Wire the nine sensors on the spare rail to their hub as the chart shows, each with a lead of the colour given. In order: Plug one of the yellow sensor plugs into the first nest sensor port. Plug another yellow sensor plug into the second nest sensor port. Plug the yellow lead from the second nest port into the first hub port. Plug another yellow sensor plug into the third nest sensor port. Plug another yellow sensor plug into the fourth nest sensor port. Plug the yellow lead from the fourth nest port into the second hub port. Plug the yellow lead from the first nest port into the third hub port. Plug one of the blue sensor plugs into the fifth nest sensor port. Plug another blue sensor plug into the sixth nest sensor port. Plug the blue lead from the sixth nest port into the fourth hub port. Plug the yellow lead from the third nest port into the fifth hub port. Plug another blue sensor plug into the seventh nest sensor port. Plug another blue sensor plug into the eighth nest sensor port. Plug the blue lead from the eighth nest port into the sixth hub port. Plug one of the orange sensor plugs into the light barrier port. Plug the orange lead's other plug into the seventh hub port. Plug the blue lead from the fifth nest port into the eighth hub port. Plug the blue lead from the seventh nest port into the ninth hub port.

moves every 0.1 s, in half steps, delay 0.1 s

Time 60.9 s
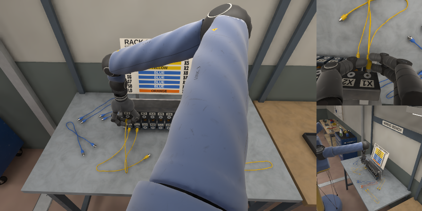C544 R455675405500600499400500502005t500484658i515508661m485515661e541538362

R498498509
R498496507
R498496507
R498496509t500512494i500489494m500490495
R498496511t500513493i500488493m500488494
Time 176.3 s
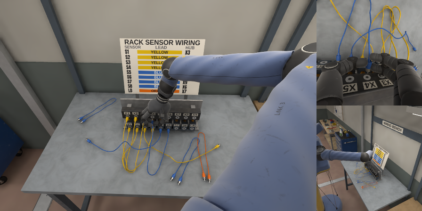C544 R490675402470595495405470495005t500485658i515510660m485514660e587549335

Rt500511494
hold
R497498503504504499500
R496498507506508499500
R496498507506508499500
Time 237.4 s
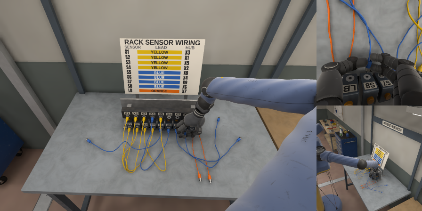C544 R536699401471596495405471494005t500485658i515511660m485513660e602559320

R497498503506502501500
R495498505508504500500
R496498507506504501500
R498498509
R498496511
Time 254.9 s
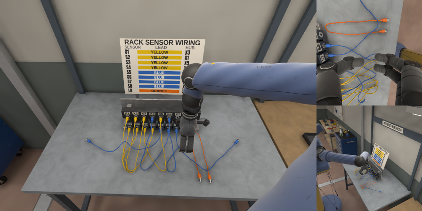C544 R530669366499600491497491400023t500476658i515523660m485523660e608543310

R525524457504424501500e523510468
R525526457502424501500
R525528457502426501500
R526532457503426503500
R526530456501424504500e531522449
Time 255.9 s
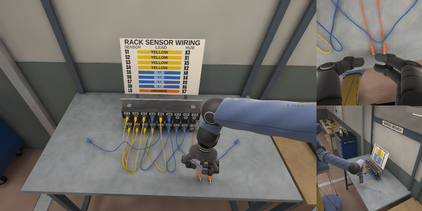C544 R545686344502600499598498481023t500476658i515523660m485523660e621551289

R516518471500452502500
R513514478500466502500
R503506489500482500500
hold
hold
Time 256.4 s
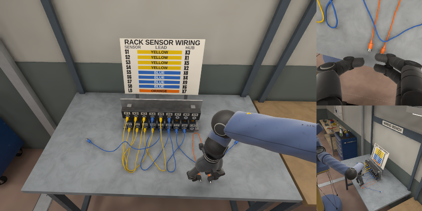C544 R549692338500600500598500521023t500476658i515523660m485523660e625559279

hold
R509500504500506500500t500492501i500508500m500508500e508516482
R520504507500510500500t500485504i500516506m500516506e510524475
R525506508500512500500t500483513i500519516m500519516e508518475
R524506513500512500500t500483517i500513514m500513514
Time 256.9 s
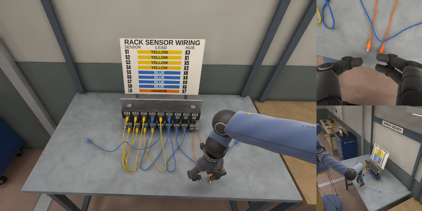C544 R551693339500600499598500517037t500469660i515529662m485530662e626562277

R524506513500510500500
R523506511502510500500i500504504m500504504
R523504511502512500500t500498502
R525506510500512500500t500500499
R525506510500512500500t500500499m500501501
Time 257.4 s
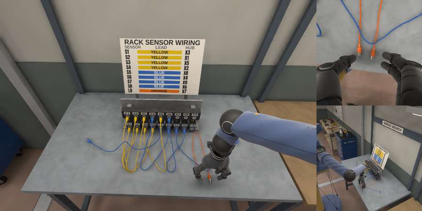C544 R558695343500600500600500507071t500452678i515546678m485546677e627563274

R523508511502510500500
R516512508502508500500
R512518505500506500500
R507520502500504500500
R502520500
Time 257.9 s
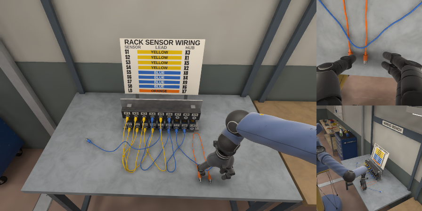C544 R564699346499600499600501498072t500452677i515546678m485547678e627564273

R498512499
hold
hold
hold
hold
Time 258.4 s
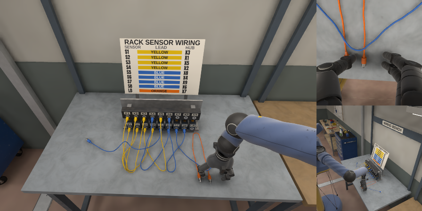C544 R564702346499600500600501498072t500452677i515546678m485547678e627565274

R500502498t500504494i500496494m500496494
R498510499t500509489i500488482m500488482
R498514499t500511483i500489483m500488483
R498514499t500511487i500490489m500490489
R498512499t500507493i500490497m500490497
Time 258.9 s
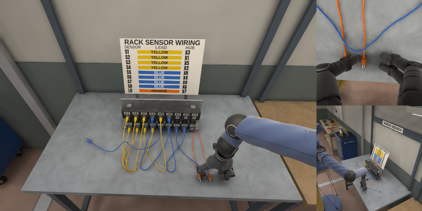C544 R564704346499600499600501498051t500461666i515535663m485535663e626566275

R498510499t500504498i500489499m500489499
R500506498t500503500i500495500m500495500
R500502498t500505500i500496500m500496500
R498500499t500507500m500498500
Rt500503499i500499499m500499499
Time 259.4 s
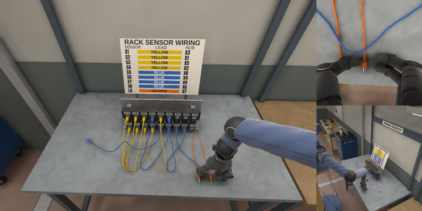C544 R565707346499600500600501498031t500470658i515524660m485524660e626567276

R497498497t500506498i500495498m500495498
Rt500510495i500491496m500491496
Rt500512495i500490496m500489496
Rt500498502i500503502m500503502
Rt500493505
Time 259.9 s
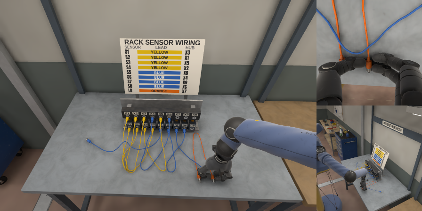C544 R564708346499600500600501498010t500483654i515515656m485515657e626567276

Rm500509504
Rm500503501
Rt500499500
Rt500507500i500495500m500495500
R498500499t500507500
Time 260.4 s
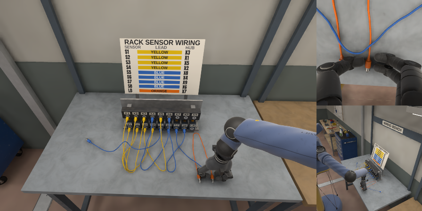C544 R564708346499600500600501498023t500476659i515521660m485522660e626567276

Rt500505500m500495500
Rt500503500i500496500m500495500
Ri500496500m500495500
Rt500498500i500496500m500501500
R500500498t500497500i500496500m500501500
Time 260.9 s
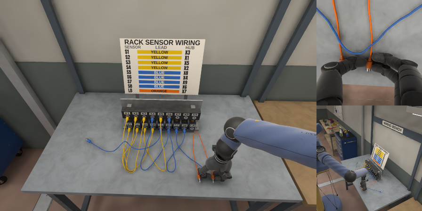C544 R564708346499600500600501498010t500483659i515515660m485516660e626567276

Rt500501499i500499500m500498499
Rt500508497i500496498m500493498
Rt500513493i500492495m500489495
Rt500515492i500490494m500488494
Ri500490495
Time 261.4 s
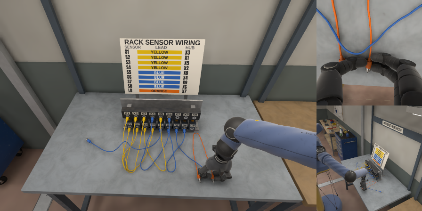C544 R565708346499600500600501498006t500484658i515512659m485514659e626567276

hold
hold
Rm500488495
hold
R498490499
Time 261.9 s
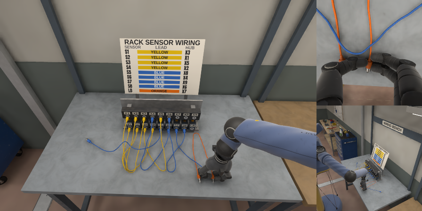C544 R564708346499600500600501498005t500485657i515512659m485514659e626567276

R498474499
R498450499
R498428499
R496410501500502498500
R495396503500504498500e507476480
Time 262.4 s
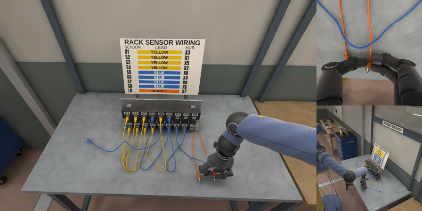C544 R565699346499600500600501498005t500485657i515512659m485514660e627565272

R493382506500506502500e509476469
R490372509505508505500e509480454
R492368508511510512500e514488429
R494364508520510522500
R493362506527510526500
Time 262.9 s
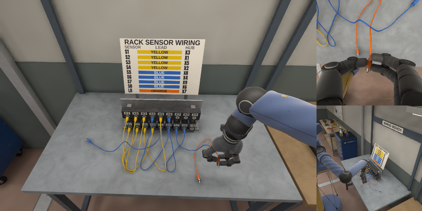C544 R563668348495600506600505492005t500485657i515512659m485514660e631559260

R493362506530510530500
R492364508529510528500
R492366510527510524500e500534405
R490368511522510523500
R490366511522510521500
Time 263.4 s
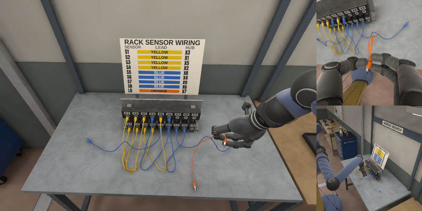C544 R561632351475591531594530487005t500485657i515512659m485514660e633565230

R493368506519508520500
R493370504517506520500e496526466
R495372503517506519500
R495366503519504518500
R496374501517502519500
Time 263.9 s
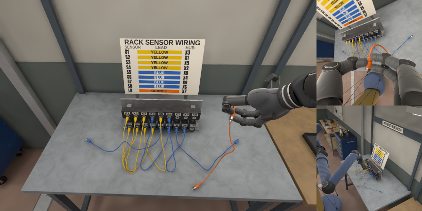C544 R560598353463579549587548487005t500485657i515512659m485514660e633570220

R498392499513500518500
R498412499508498517500e499512494
R498434500504498516500
R498458500501498512500
R498480499
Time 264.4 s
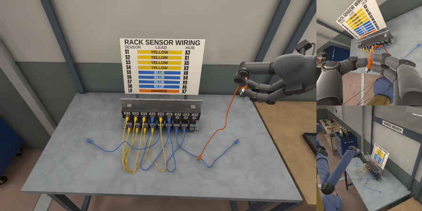C544 R560572354452568556578562492005t500485657i515512659m485514660e633572220

R497492497500498502500
hold
hold
R492492510492512510500
R490484525484524520500
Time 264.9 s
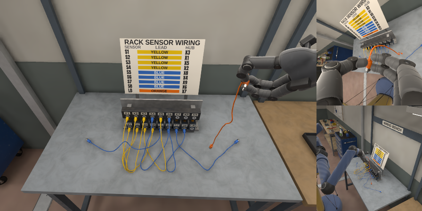C544 R560570354450566555577564493005t500485657i515512659m485514660e633571220

R499476546481530523500
R512470559482532521500
R518470566482532521500
R519472568482534521500
R521478569482534519500
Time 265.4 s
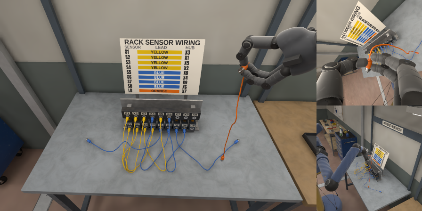C544 R562564367451566557557574464005t500485657i515512659m485514660e633564230

R527482576480534517500
R539484593481534515500
R549484609482536511500
R558490622481538507500t500513492i500489494m500487493e483444593
R558496622481540505500
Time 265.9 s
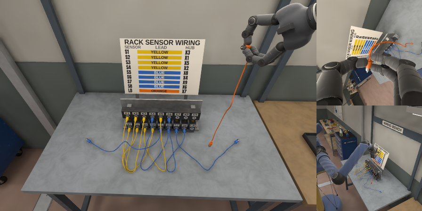C544 R572560391458569558529571436005t500485657i515512659m485514660e632552249

R553494608480542503500
R543494592482544500500
R538492579484544500500
R535494574486544501500e467448574
R534500572488544501500e465436560
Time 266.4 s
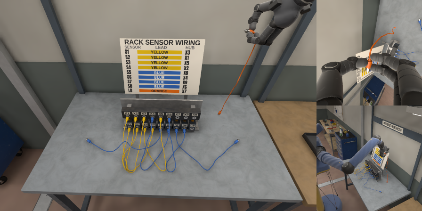C544 R586560419475579557499558419005t500485657i515512659m485514660e625538274

R536510570490544500500e463432552
R532532562490544502500e467450549
R525552545489544505500e474480545
R507566488484540512500e495502514
R487574429480536519500e516516473
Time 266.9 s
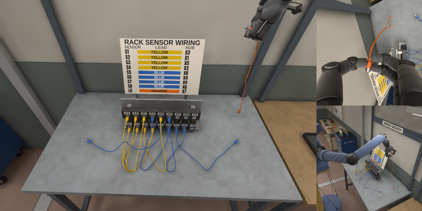C544 R595567437492585553464547419005t500485657i515512659m485514660e616523288

R476574395479532524500e529530452
R471580390480528528500e533546449
R469584390480526529500
R470586392481524531500
R468586395481524533500
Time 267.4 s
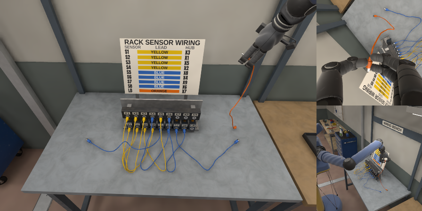C544 R590589413486591540433522429005t500485657i515512659m485514660e623533275

R470588394481524533500
R466590395481524531500
R463594400476524528500
R455604418470524520500
R448614440465524508500e497506515
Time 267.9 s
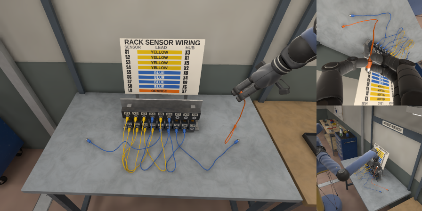C544 R582614386470591530417490446005t500485657i515512659m485514660e631551256

R439620469462520495500e487480565
R436620491462518487500e472464606
R436620507465518484500e461468627
R438618515472518486500e455482626
R436618516480518493500
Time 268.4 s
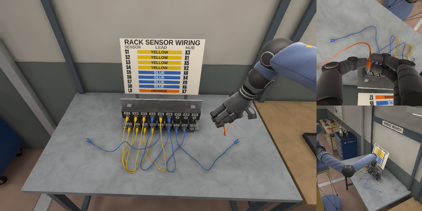C544 R567647379477597505407480470005t500485657i515512659m485514660e626547275

R438618517485518499500
R440618517492518508500
R444616522497518513500e476546555
R455602534501516512500e475544549
R466584545502512510500
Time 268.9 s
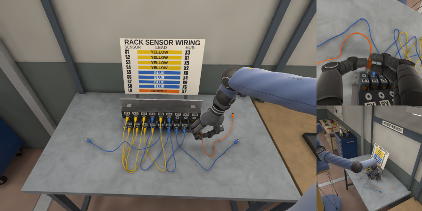C544 R551680385475597494404475489005t500485657i515511659m485514660e616553299

R480566552
R491540556503502503500
R497528548
R501518537504502501500
R501506520
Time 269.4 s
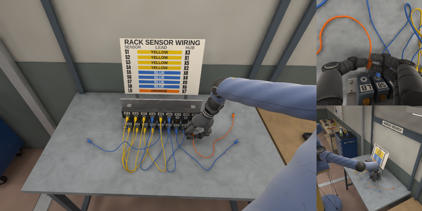C544 R546697398471595494405470494004t500485657i515511659m485514660e607561313

R501500504
hold
R498496499
hold
hold
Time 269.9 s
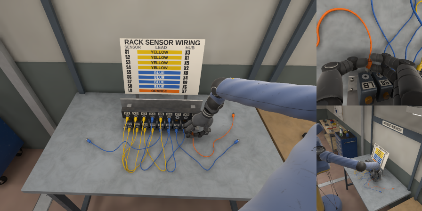C544 R546699401470595496405470494004t500485657i515511659m485514660e606562314

hold
R500496498
hold
hold
R498496499
hold
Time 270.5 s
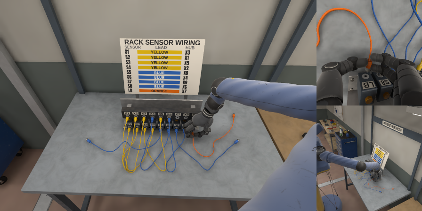C544 R546698401470595496405470494004t500485657i515511659m485514660e606562314

hold
hold
R500498500502500500500
R501500504506500499500
R501500506508500498500
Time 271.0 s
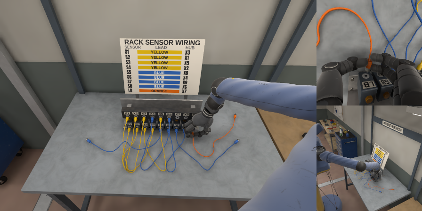C544 R546699402470595497405470494004t500485657i515511659m485514660e606562314

R502500508
R500498508
R498496509504500501500
R498496509508502500500
R499494506508502500500
